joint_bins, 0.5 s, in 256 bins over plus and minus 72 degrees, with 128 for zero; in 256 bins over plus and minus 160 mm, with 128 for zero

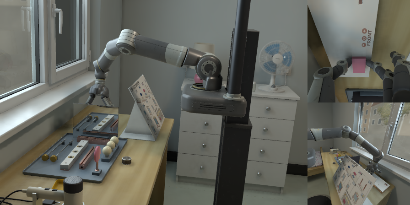R joints -5 74 -55 77 46 84 98, 656 -229 52, 2 19 -98, -100 7 -1, 40, tips 0 -32 176, 30 98 175, 0 31 178, -30 94 176. Torso joints 772. Base. Camera 86 1724 653, 12 -96 -25, -99 -14 5

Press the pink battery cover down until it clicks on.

110 123 120 148 131 114 133 80 128 126 128 128 142 119 128 130 128 128 144 119 128 128 128 128
